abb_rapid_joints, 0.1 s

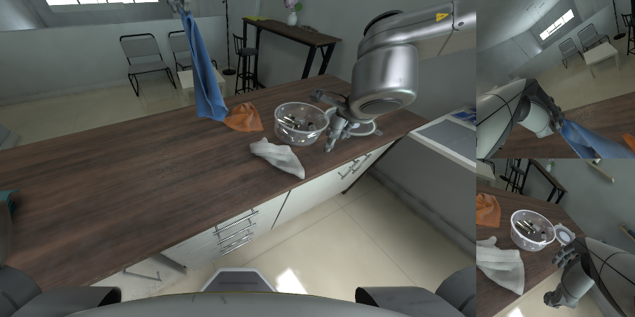R joints 133 76 -123 131 -101 74 -70, 481 -269 1063, 0 0 -100, 83 -56 0, 60, tips 12 13 134, 25 89 136, 7 89 136, -11 90 132. L joints 132 36 -118 44 -78 88 -112, 758 157 1323, 7 7 -99, -69 -71 -10, 0, tips 17 -40 134, 25 -51 135, 6 -52 136, -11 -51 132. Torso joints 682. Base. Head 0 49. Camera 134 -1 1378, 66 0 -75, 0 -100 0
T_ROB_R: MoveAbsJ [132.8,75.9,-122.7,130.6,-101.3,73.8,-70.4], vmax, fine, tool0;
T_ROB_R: g_MoveTo 59.6;
T_ROB_R: Set_thumb [12.4,13.1,134.2];
T_ROB_R: Set_index [25.3,88.7,135.7];
T_ROB_R: Set_middle [6.6,89.0,135.6];
T_ROB_R: Set_ring [-11.3,89.5,131.7];
T_ROB_L: MoveAbsJ [131.8,35.8,-117.9,43.9,-78.0,87.9,-111.5], vmax, fine, tool0;
T_ROB_L: g_MoveTo 0.0;
T_ROB_L: Set_thumb [16.9,-40.2,133.9];
T_ROB_L: Set_index [25.0,-51.2,134.8];
T_ROB_L: Set_middle [6.4,-52.1,135.9];
T_ROB_L: Set_ring [-11.3,-51.0,131.6];
Set_torso [682.3];
Set_base [0.0,0.0,0.0];
Set_head [0.0,48.7];

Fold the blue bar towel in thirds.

T_ROB_R: Set_thumb [12.7,13.7,134.2];
T_ROB_R: Set_index [25.2,88.2,135.7];
T_ROB_R: Set_middle [6.6,88.5,135.6];
T_ROB_R: Set_ring [-11.3,89.7,131.7];
T_ROB_L: MoveAbsJ [131.9,35.9,-117.8,43.9,-78.0,87.9,-111.5], vmax, fine, tool0;
T_ROB_L: Set_thumb [21.6,-79.5,112.7];
T_ROB_L: Set_index [17.9,-29.3,122.9];
T_ROB_L: Set_middle [5.1,-38.4,128.0];
T_ROB_L: Set_ring [-11.3,-51.7,131.5];
Set_base [-0.1,0.1,0.0];
Set_head [0.1,48.6];
